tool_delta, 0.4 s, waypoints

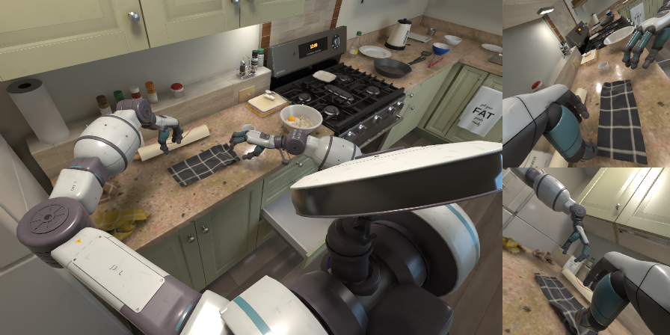R -18 764 864, -63 76 18, -74 -65 17, 53, tips 21 21 153, 30 94 154, 6 95 155. L -298 718 838, -1 100 0, -37 0 -93, 54, tips 21 -21 153, 30 -95 154, 6 -95 154. Base. Camera 1796, 3 71 71, 100 -4 0

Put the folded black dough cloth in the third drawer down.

R500547539534520462501t500500500i500500500 L510456517501499527499t500499499i500500500m500500500 B500500500
